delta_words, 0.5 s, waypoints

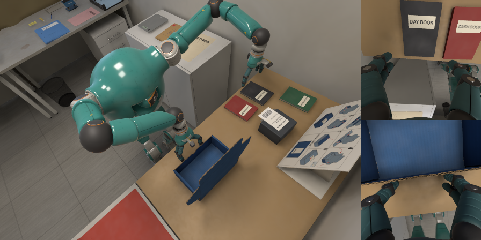R -63 831 362, 20 94 -26, -80 1 -60, 92, tips 0 -55 145, 12 54 147, -12 54 147. L 272 772 746, 0 100 0, -72 0 -70, 117, tips 0 68 146, 12 -66 147, -12 -66 147. Base. Camera 1678, -12 83 54, 99 14 0

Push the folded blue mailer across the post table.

R right 0 open 1t500500500i500500500m500500500 L right 0 open 1t500500500i500500500m500501500 B520500500
